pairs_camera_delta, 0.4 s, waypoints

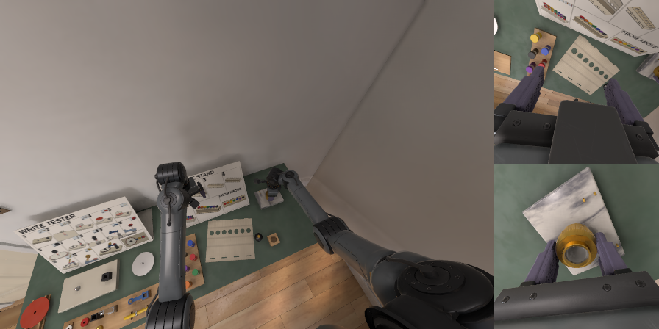R 136 177 979, 0 57 82, -1 -82 57, 55. L -227 148 669, 0 57 82, 84 -44 30, 94. Base. Camera 1792, 0 -57 -82

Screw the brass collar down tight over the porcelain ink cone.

R: position x=+0 y=+1 z=+1 rotation rx=+0.0 ry=+19.8 rz=+28.6 grip=-9 | L: position x=+0 y=+0 z=+0
